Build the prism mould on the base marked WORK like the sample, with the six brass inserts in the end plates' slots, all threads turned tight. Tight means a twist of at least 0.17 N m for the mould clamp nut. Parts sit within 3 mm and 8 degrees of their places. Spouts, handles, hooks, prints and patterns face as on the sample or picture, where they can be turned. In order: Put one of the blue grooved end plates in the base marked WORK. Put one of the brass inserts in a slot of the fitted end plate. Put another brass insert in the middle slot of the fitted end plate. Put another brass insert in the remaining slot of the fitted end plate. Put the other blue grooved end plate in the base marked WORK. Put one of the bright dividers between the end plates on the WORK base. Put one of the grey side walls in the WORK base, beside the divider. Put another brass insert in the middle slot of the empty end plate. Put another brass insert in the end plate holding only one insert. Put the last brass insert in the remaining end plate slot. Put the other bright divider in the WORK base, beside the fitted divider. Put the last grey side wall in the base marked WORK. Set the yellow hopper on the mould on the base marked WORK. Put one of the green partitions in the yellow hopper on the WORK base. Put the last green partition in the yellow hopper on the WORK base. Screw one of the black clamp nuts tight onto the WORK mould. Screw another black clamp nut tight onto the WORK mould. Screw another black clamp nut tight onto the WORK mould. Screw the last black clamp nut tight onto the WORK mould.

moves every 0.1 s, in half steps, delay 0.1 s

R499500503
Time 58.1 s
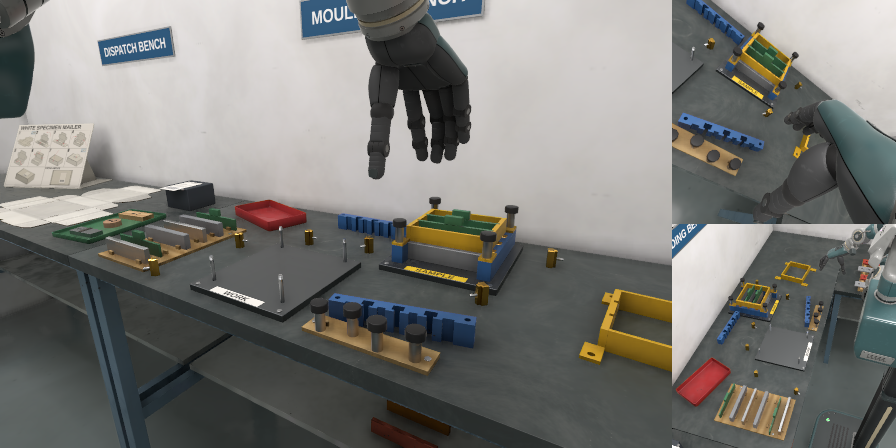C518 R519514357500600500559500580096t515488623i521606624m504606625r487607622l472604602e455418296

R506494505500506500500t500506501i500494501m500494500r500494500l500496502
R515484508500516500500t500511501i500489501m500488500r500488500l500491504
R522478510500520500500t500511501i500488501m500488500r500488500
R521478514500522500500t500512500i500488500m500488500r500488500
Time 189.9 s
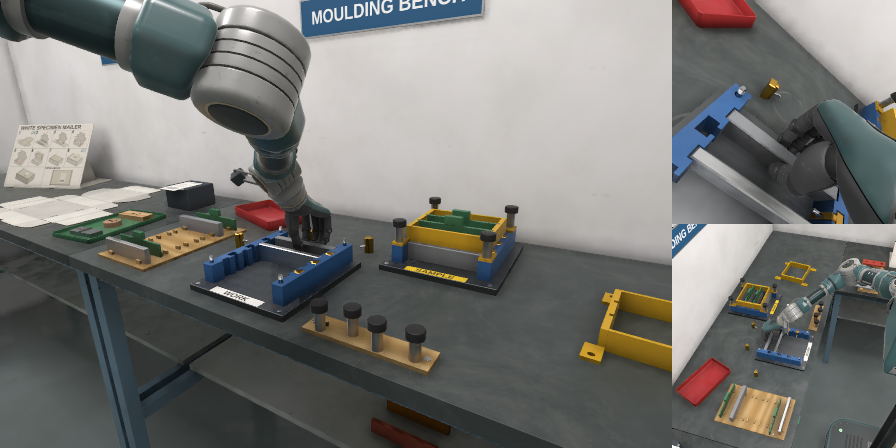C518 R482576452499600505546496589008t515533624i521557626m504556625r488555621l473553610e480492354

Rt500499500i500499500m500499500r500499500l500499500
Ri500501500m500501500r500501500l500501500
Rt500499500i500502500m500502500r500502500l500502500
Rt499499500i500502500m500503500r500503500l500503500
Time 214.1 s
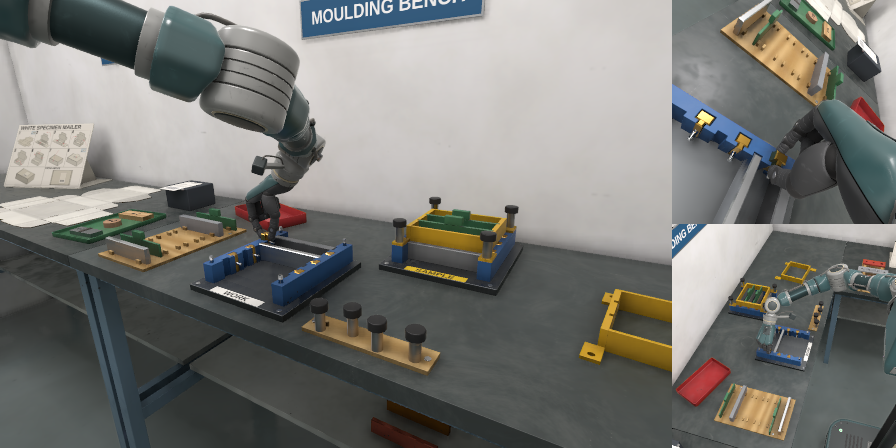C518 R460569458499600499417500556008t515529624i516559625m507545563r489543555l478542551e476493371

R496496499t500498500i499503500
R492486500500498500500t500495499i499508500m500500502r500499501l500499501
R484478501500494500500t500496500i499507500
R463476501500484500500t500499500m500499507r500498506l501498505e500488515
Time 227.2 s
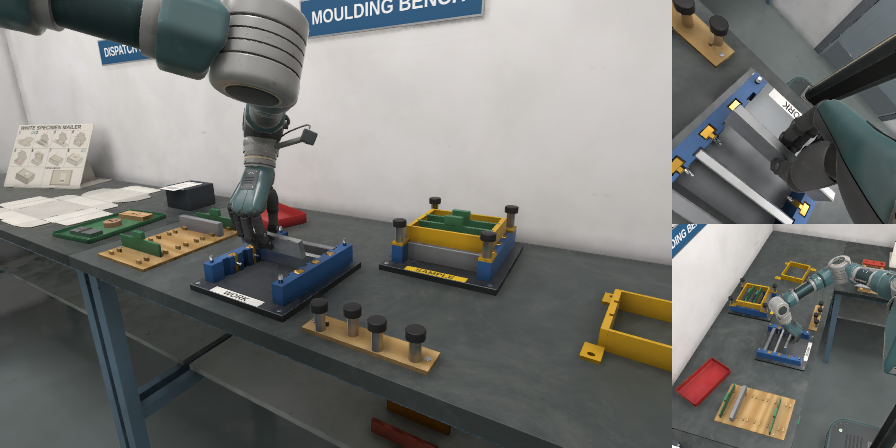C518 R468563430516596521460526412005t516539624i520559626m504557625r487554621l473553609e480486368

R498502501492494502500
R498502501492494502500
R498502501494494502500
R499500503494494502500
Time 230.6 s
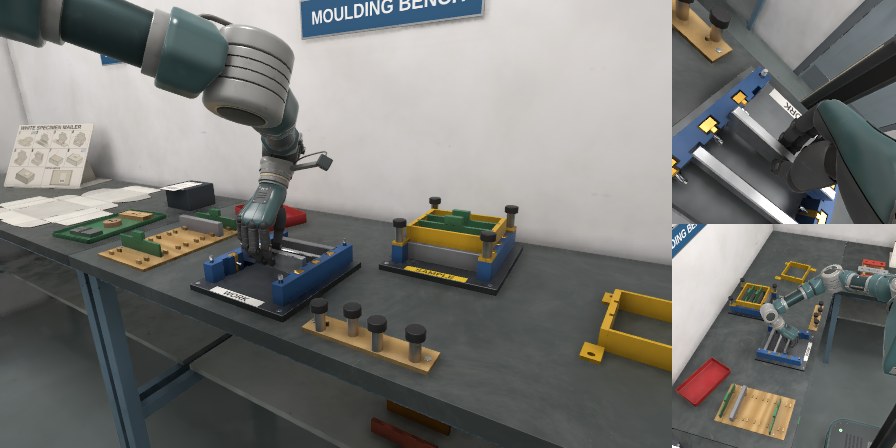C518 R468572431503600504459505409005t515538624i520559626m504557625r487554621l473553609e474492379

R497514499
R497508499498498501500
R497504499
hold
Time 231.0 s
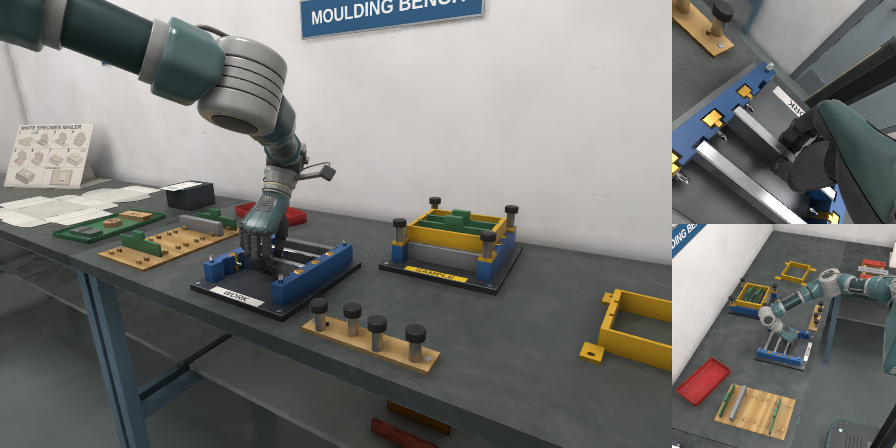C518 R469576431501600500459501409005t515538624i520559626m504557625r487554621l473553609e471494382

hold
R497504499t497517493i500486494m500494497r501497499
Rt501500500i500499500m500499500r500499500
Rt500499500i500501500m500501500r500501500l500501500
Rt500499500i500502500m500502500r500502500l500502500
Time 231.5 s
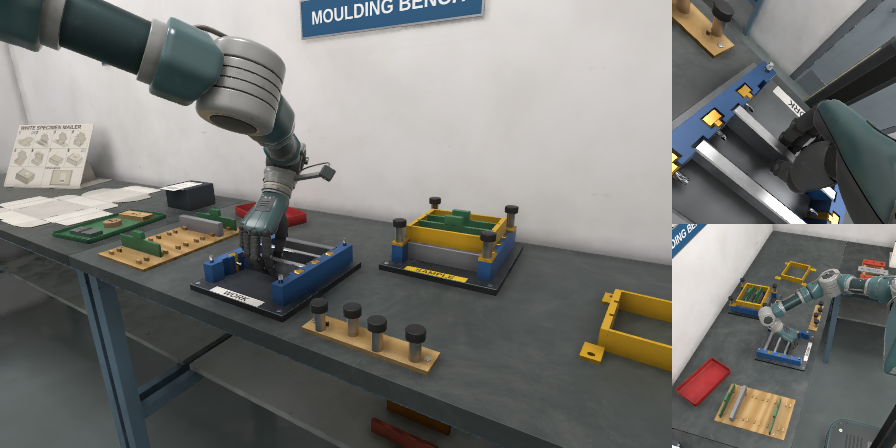C518 R468576430501600500459501409006t516537624i520559626m504557625r488554622l473553609e471495382

Rt499499500i500502500m500503500r500503500l500503500
R497496499t499498500i500503500m500503500r500503500l500504500
R497480499t499491500i500508500m500508500r500509500l500509500
R497462499i500506500r500509500l500512500
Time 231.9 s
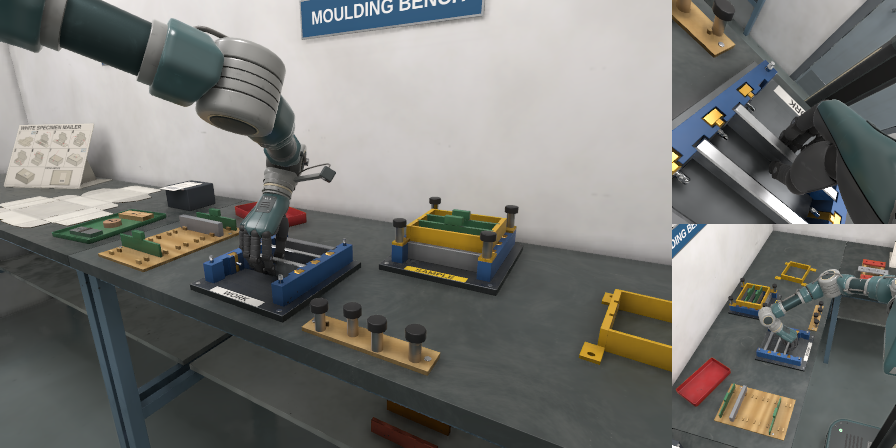C518 R468576430501600500459501409013t516534624i520563626m504561625r487558622l473557609e471494382

R496448499t500494500i501503500r500508500l499510500e515472493
R488444502500502500500l500506500
R464454513498506501500
R439468525494512502500
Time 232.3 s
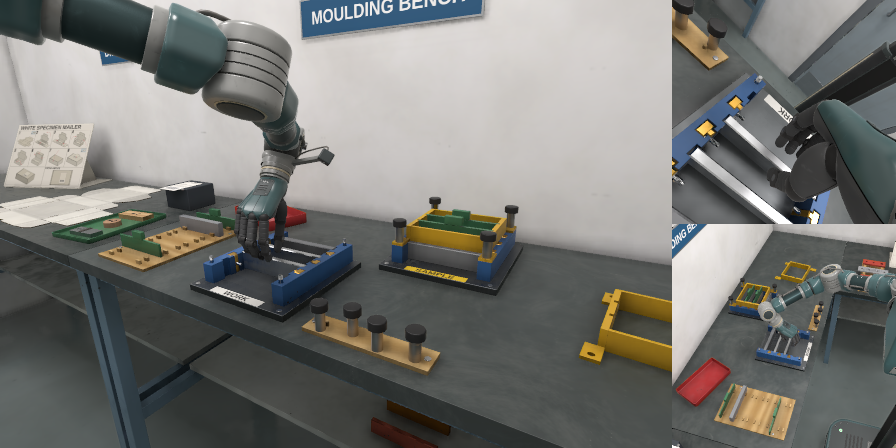C518 R468567431501600501459501409025t515527624i521567626m504567625r487566622l472568609e474490381

R414480541493522504500
R404490553493532504500
R401496560493544504500e461518550
R406498563494554506500e463518541
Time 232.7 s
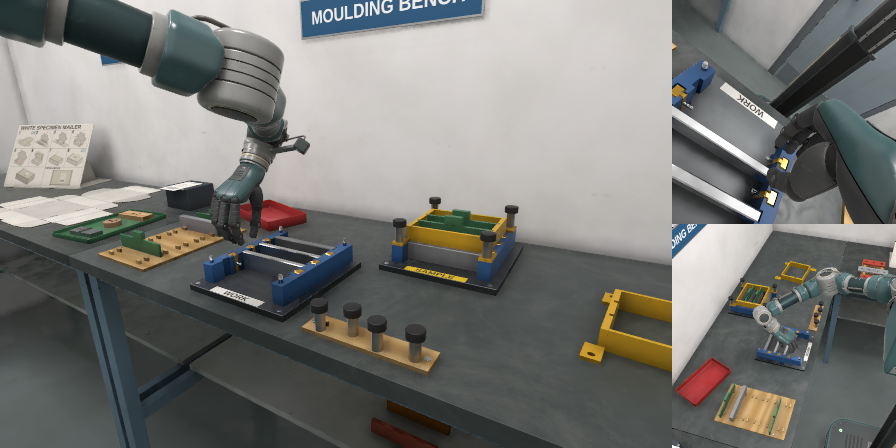C518 R452562439499600496446496416025t515526624i521567626m504567625r487567622l473569609e469492388

R419498561495560506500e470518530
R430500558497564505500e476520518
R442500556497566505500e483518507
R447500552500566506500
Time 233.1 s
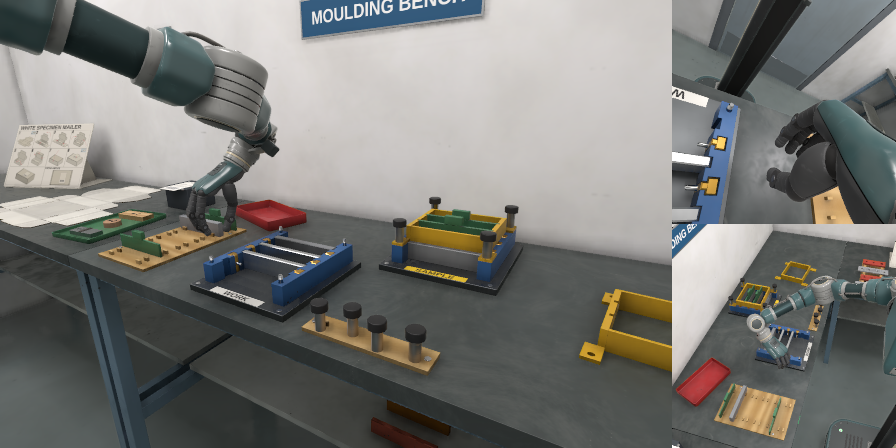C518 R433562454493600494413491451025t515526624i521567626m504567625r487567622l473569609e462496395

R455500552500564506500
R461500550502564506500
R465500549502566506500t500501500
R468500544501566504500e513512473
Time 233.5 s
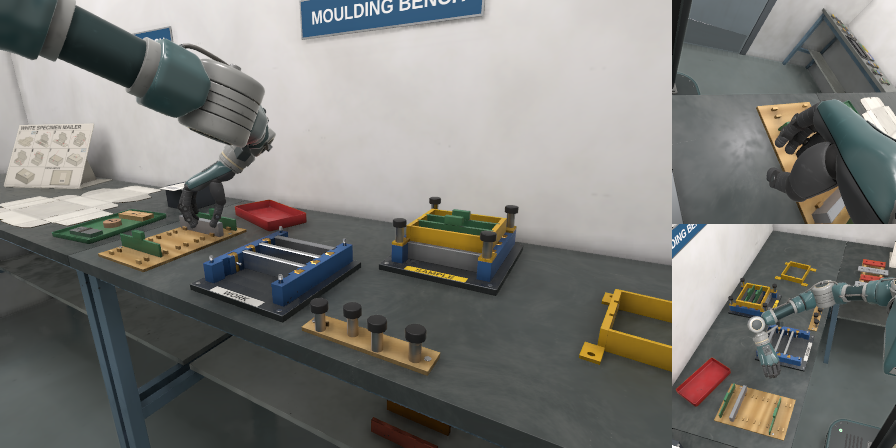C518 R424563465487599498401487495025t515526624i521567626m504567625r487567622l473569609e462501392

R472498544503566503500
R474500544503566503500
R476500543506566505500
R477500541505564503500
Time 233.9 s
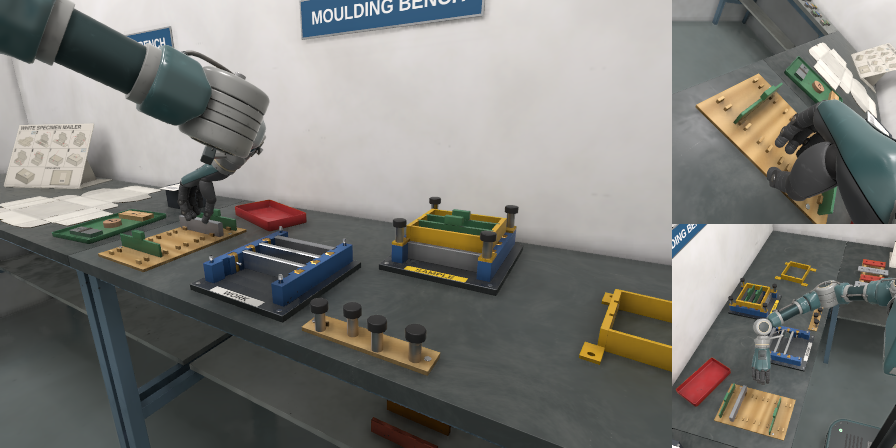C518 R419563473485599504408485536025t515527624i521567626m504567625r487567622l473569609e463502388

R479500540504564501500
R479500540504564501500
R478500538505562503500e493512498
R480500536505560503500e478534496
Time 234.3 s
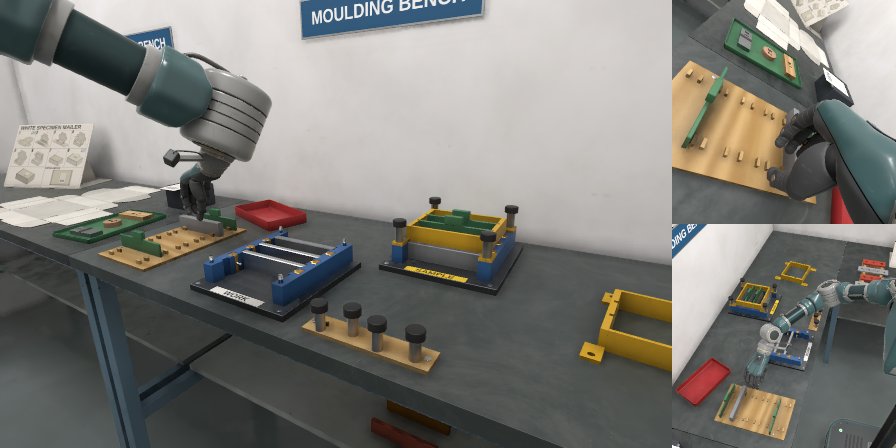C518 R414563483488599512434483573025t515527624i521567626m504567625r487567622l473569609e465503386

R480500536505560503500e461552497
R482498537506562500500
R485502538506564498500
R487502540504566499500
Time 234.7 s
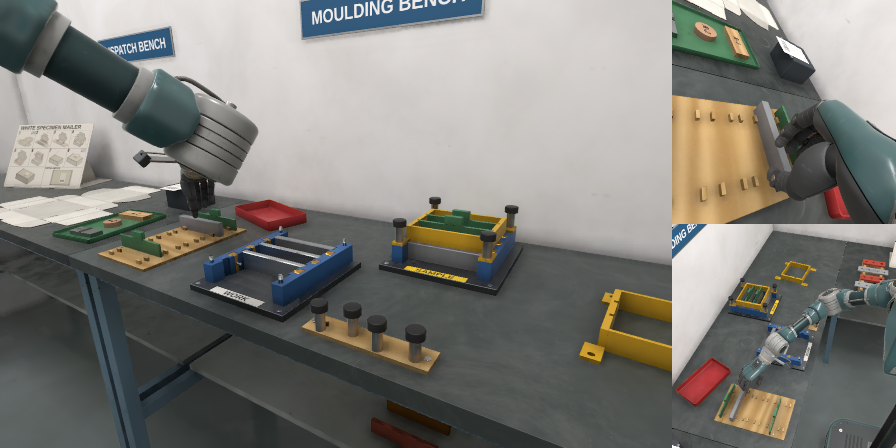C518 R411563491494598520472479594025t515527624i521567626m504567625r487567622l473569609e457512386

R487504540504566499500e419548530
R487506540503566497500e416532539
R489510539503566497500e406524546
R489514539503566497500e404510553
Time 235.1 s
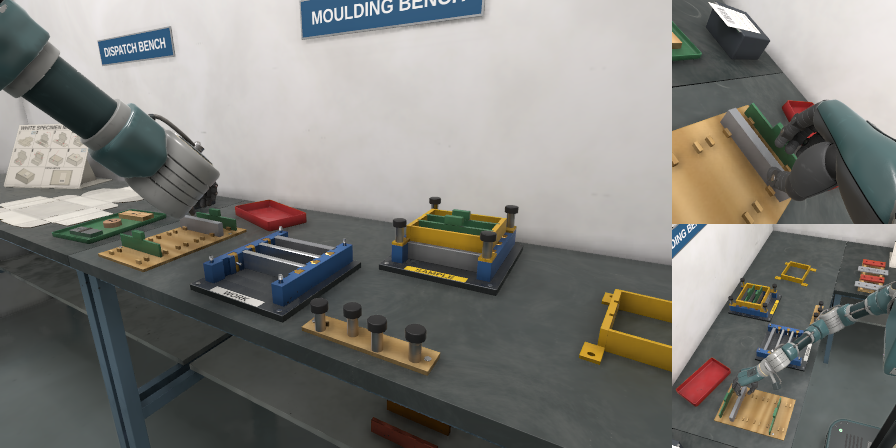C518 R409564500504597523517477596025t515527624i521567626m504567625r487567622l473569609e440523391

R491522530503554497500e430492551
R494524521501536496500e459480544
R499518509501518497500e481484527
R501506502
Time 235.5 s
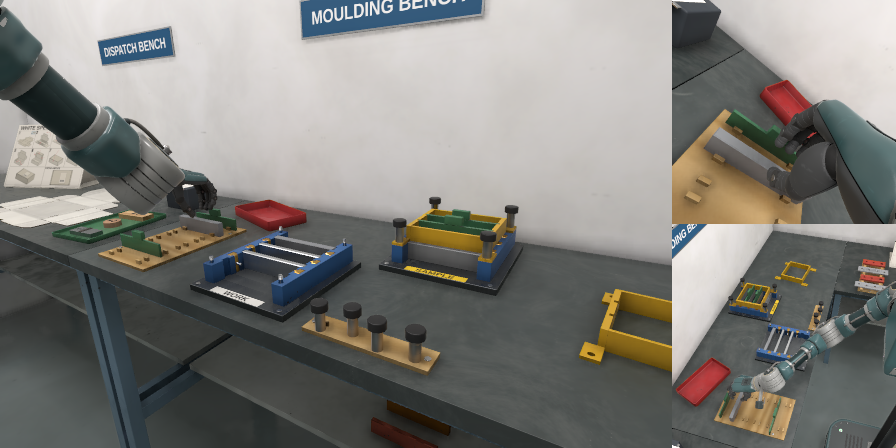C518 R407568507514597521551475582025t515527624i521567626m504567625r487567622l473569609e426523401

hold
R499500496499500498500
R497500499
hold
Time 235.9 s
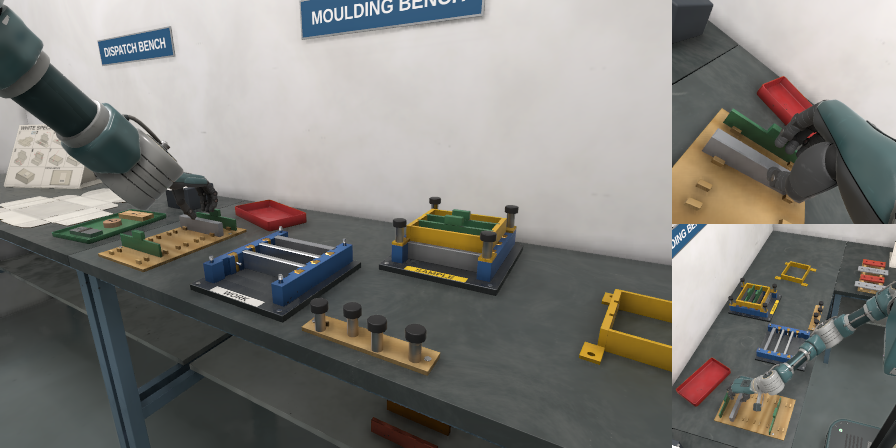C518 R408569507515596522553474580025t515527624i521567626m504567625r487567622l473569609e425522402

hold
hold
R497498499
R496500499e504492507
R496510499499500503500e507490510
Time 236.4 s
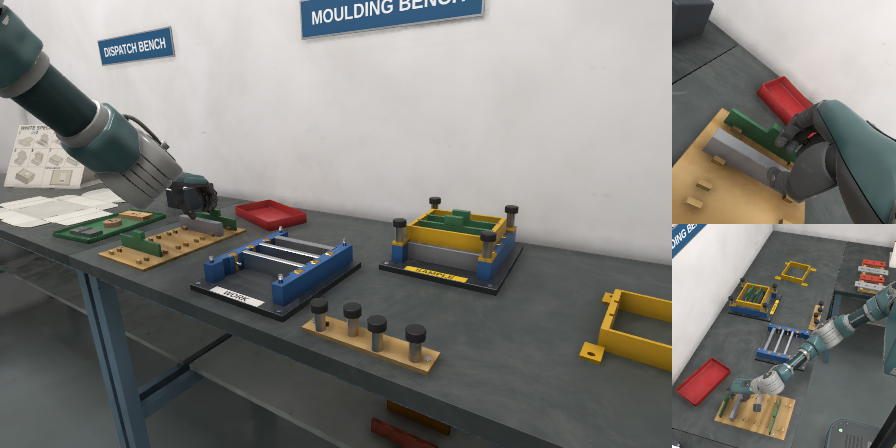C518 R407569507515596522553474580025t515527624i521567626m504567625r487567622l473569609e425522402

R499520498e505490509
R499528498500500500500e503490510
R497532499e501488510
R497530499e499490511
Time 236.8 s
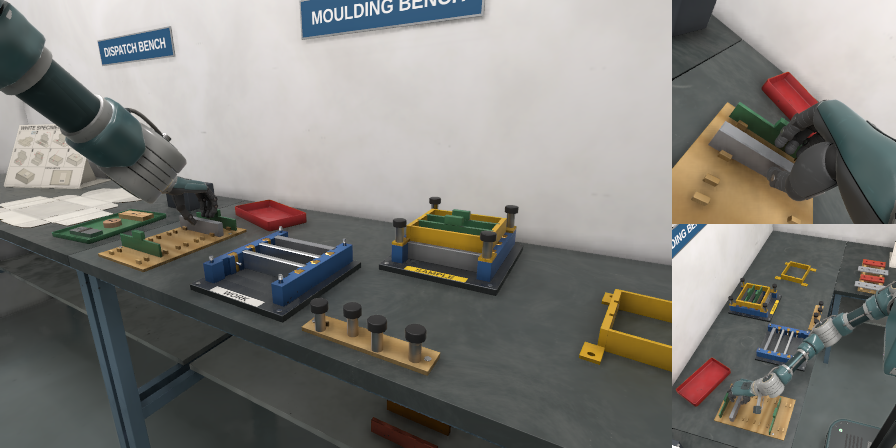C518 R407573507515597521553474581025t515527624i521567626m504567625r487567622l473569609e426520404

R497522499e499492509
R499512498
hold
hold
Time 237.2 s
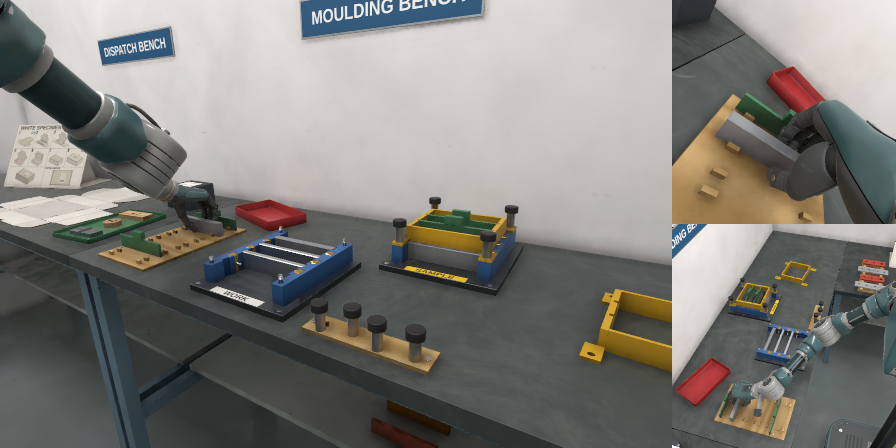C518 R407578507515597521553474580025t515527624i521567626m504567625r487567622l473569609e426518405

Rt500502500i500495499m500497500r500497500l500498500
Rt500504500i500493499m500495500r500495500l500495500
Ri500494500m500495500r500495500
Rt500504500i500496500m500495500r500495500l500496500
Rt500503500i500495500m500495500r500495500l500496500
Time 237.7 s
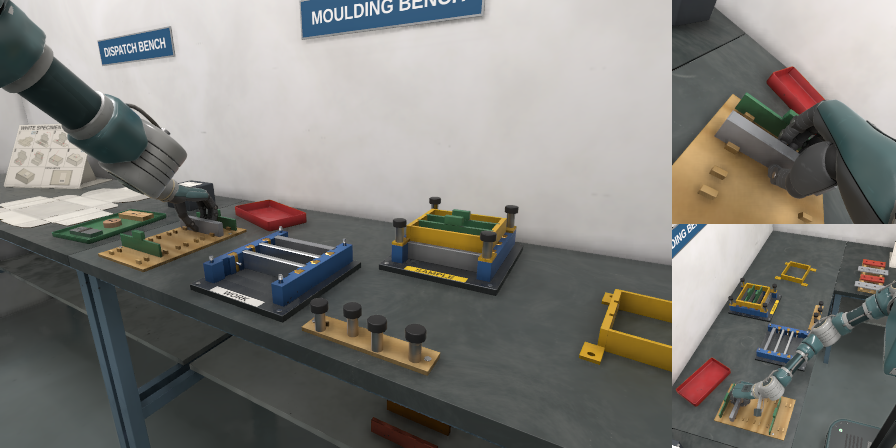C518 R407577507515597521553474581015t516531624i521561626m504561625r487562622l473564609e426518405

Rt499504500i500499500m500495500r500495500l500501500
Rt499500500i500499500m500499500r500499500l500501500
Rt501515495i499492497m500497498r501497499l500499500
Rt503530487i499483493m500492496r501494498l500499500
Rt505539480i499478490m501489494r501493497l500499500
Rm501489494l500498500
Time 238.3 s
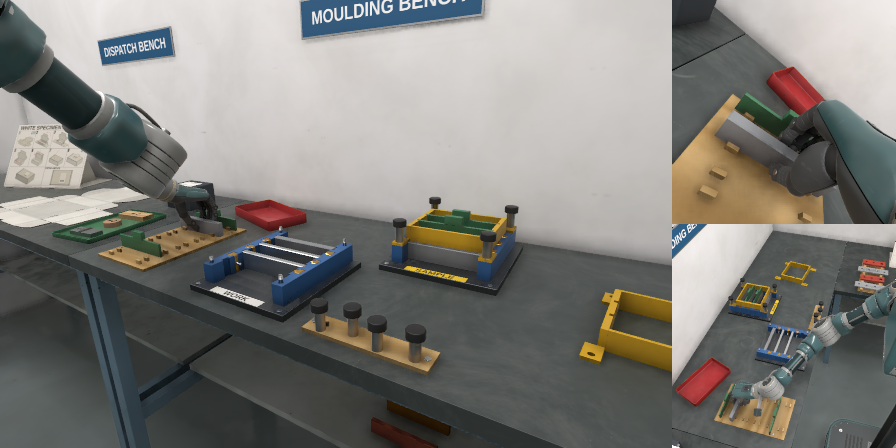C518 R407578507515597521553474581010t515534624i521559625m504559625r488560622l473563609e426518405

Ri497478490m501488494
R497500499m500489495
Rt503538480r500495498l500498500
hold
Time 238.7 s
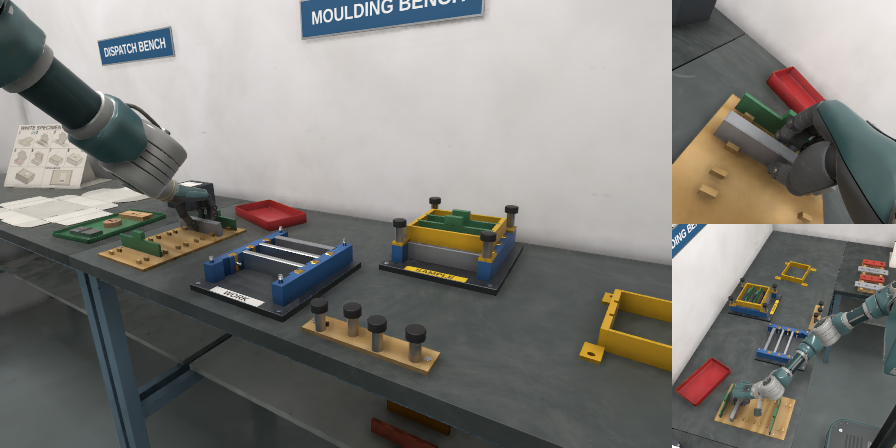C518 R407577507515597521553474581009t517534624i525558625m504558624r488559621l473561609e426518405

hold
hold
hold
Ri495478490l501498499
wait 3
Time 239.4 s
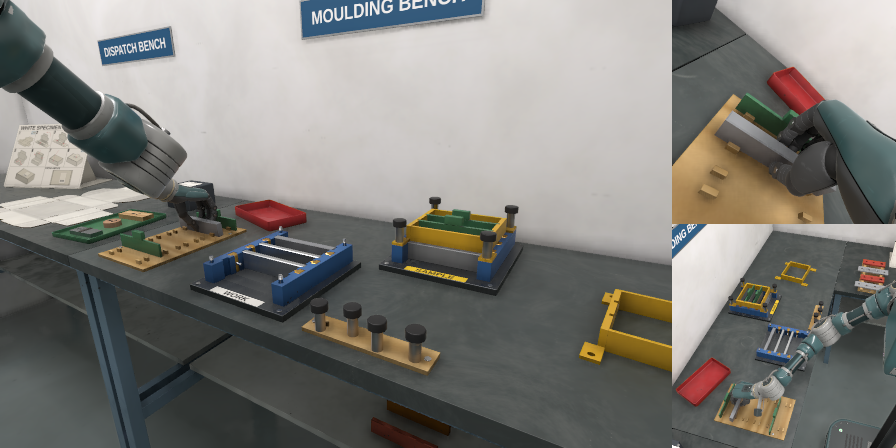C518 R407577507515597521553474581009t516534624i522558625m504558625r487559621l472560609e426518405

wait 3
R497496499
R497492499m501490496l502499500e505490509
R497480499
R497466499
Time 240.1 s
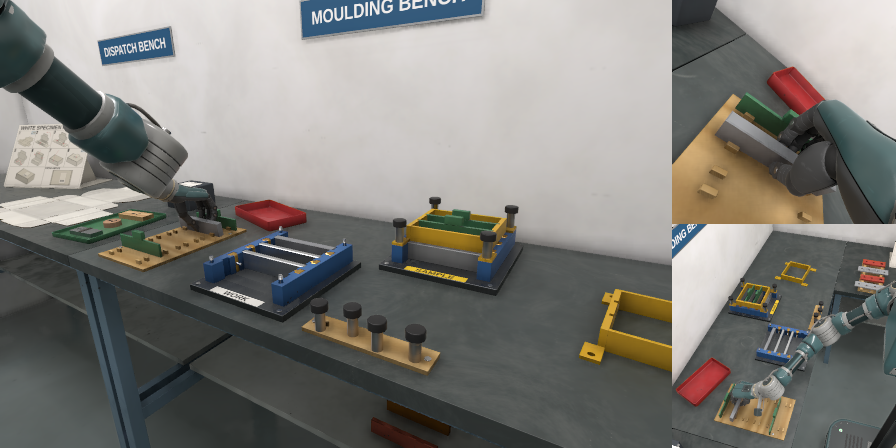C518 R407577507515597521553474581009t516534624i522558625m504558625r487559621l473560609e427518405

R499452498
R504448492l499499500
R512448477498500501500
R523456461496498501500e550492478
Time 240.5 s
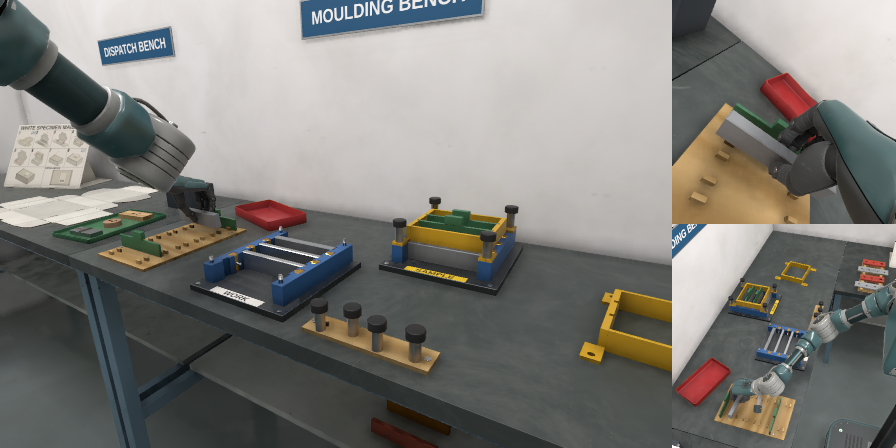C518 R408570507515597521553474581009t516534624i522558625m505558625r487558621l474560609e430516405

R538468442497498503500e567496460
R548478424495498504500t504539479l500499500e575500445
R553482414493496504500e578500434
R556482411493496504500e578496427
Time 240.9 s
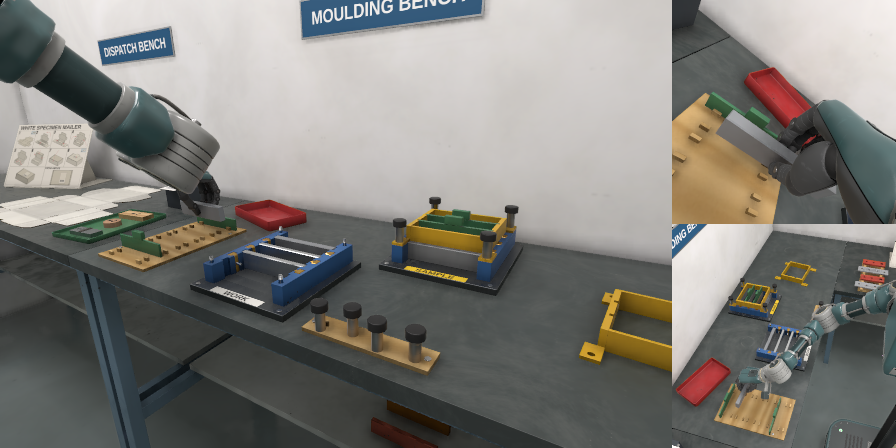C518 R416563493512598518553478582009t516534624i522558625m505558625r487557621l473559609e448516393

R557486409493496504500e574490422
R555488407493496504500e569486420
R555486409492496502500e564480417
R556486411492494502500e559474414
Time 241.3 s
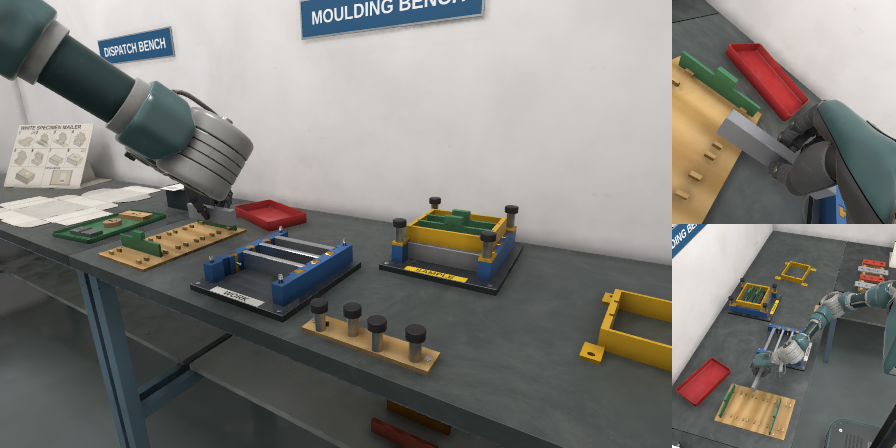C518 R427561476509599514551483584009t516534624i522558625m505558625r487557621l473559609e459514380

R556488411493496504500e556468411
R555490409493496504500e553464408
R555488409493496504500e547458408
R555488409492496502500e542452405
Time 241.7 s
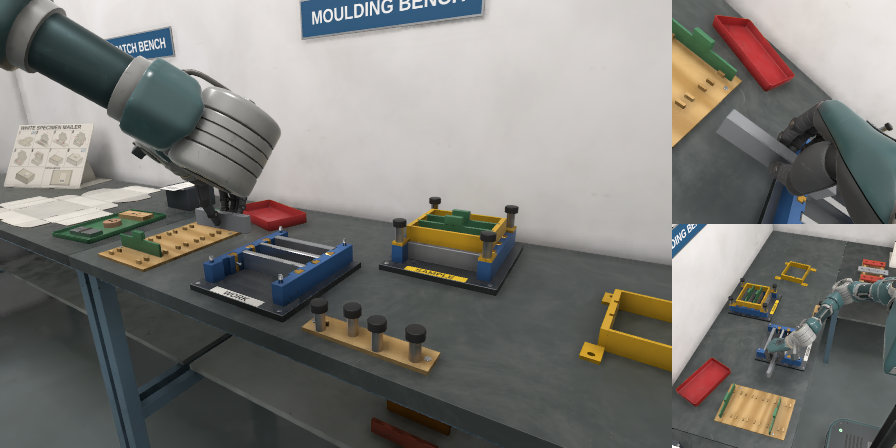C518 R439560457505599510548489587009t516534624i522558625m505558625r487557621l473559609e471508361

R555488409492496502500e535444405
R556490411491496505500
R555492414493496504500
R550496419492496502500
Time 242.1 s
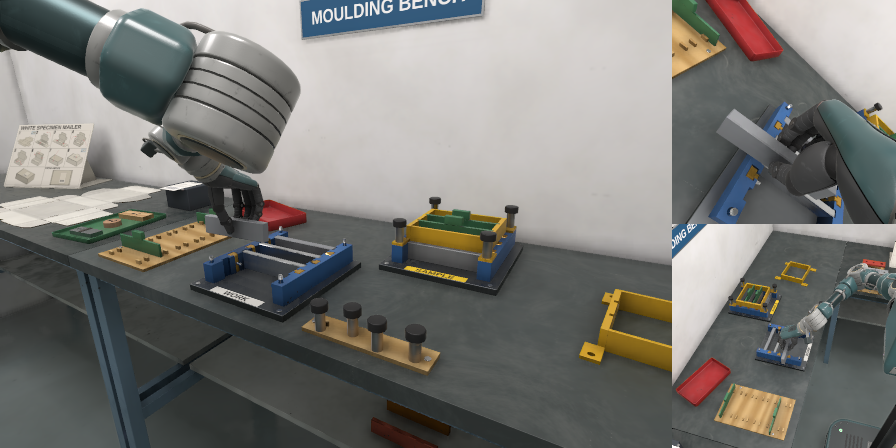C518 R451558437502600504546495589009t516534624i522558625m505558625r487557621l473559609e478497341

R540502433494496502500
R530512449496498501500
R516518470496498501500
R506518486
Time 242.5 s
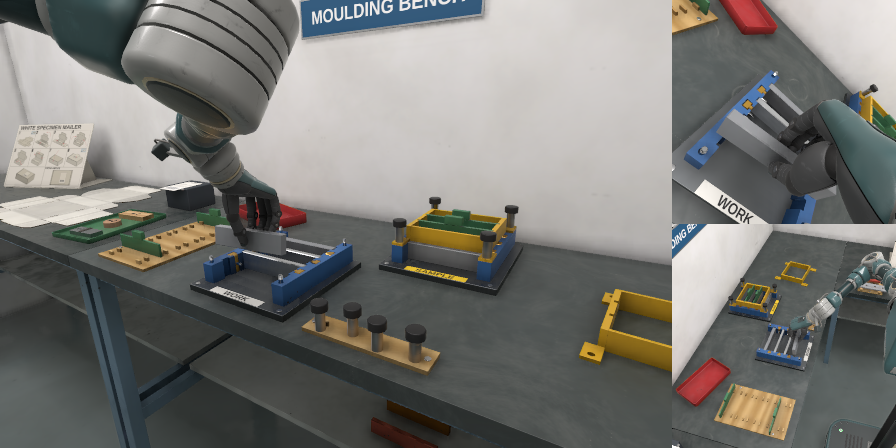C518 R460559422500600501544499590009t516534624i522558625m505558625r487557621l473559609e479488326

R499510496
hold
hold
hold
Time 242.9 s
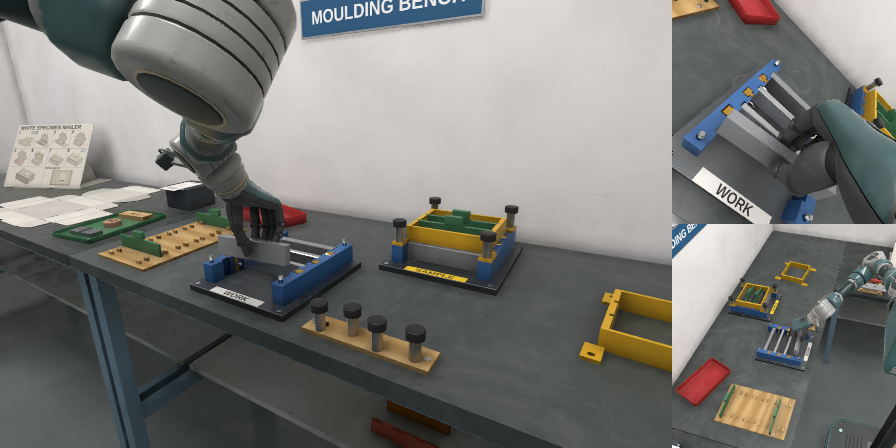C518 R461563421500600499543501590009t516534624i522558625m505558625r487557621l473559609e479488325

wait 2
R499494503
hold
R496494501
hold
